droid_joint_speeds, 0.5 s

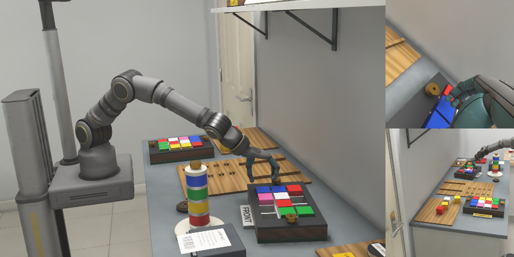R joints 48 42 13 76 28 26 -51, 569 -319 1000, 12 -1 -99, 97 -19 12, 50, tips 13 6 105, 18 68 106, 4 68 105. Torso joints 594. Base. Camera 211 -1386 1493, 14 95 -28, 98 -16 -7

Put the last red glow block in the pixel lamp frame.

[-0.41, -0.38, 0.02, 0.61, 0.05, -0.41, 0.35, 0.22, 0.000, 0.000, 0.000, 0.000, 0.004, 0.000, 0.000, 0.004, 0.000, 0.000, 0.000, 0.000, 0.000]
